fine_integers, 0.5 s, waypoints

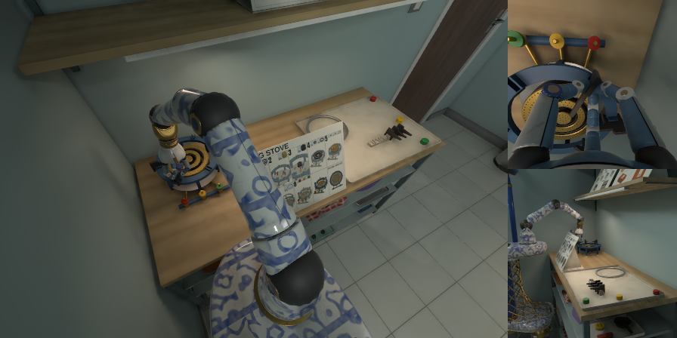R 580 155 927, -13 13 -98, 45 89 6, 3, tips 0 -13 146, 3 6 145, -7 6 144. Base. Camera 7 117 1600, 55 -28 -79, -46 -89 0
58031,15491,92722,-6821,-29013,-1417,301,0,-1280,14569,331,580,14510,-703,568,14416,0,0,0

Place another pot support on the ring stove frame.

58188,15810,92104,-6844,-28796,-109,876,0,487,13542,-1625,-956,12815,1106,-637,13027,-4,-3,-2
